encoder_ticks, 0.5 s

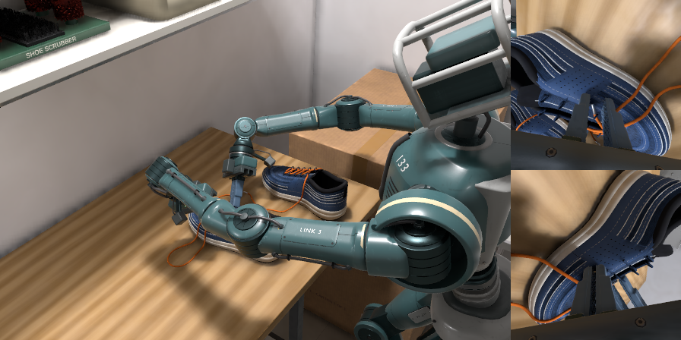R joints 72 23 -77 60 122 -72 -27, 543 -22 80, -19 74 -64, -73 33 60, 3. L joints 78 7 -70 32 99 -102 -54, 553 65 87, -40 -37 -84, 89 7 -46, 17. Torso joints 372. Base. Camera 24 884 919, 37 -73 -57, -90 -43 -3
2863,2313,1172,2732,3431,1231,1738,3,2938,2122,1249,2415,3174,882,1437,17,372,0,0,2048

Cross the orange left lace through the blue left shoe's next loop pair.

2863,2312,1171,2731,3431,1230,1738,0,2940,2115,1246,2407,3170,883,1466,9,372,0,0,2048
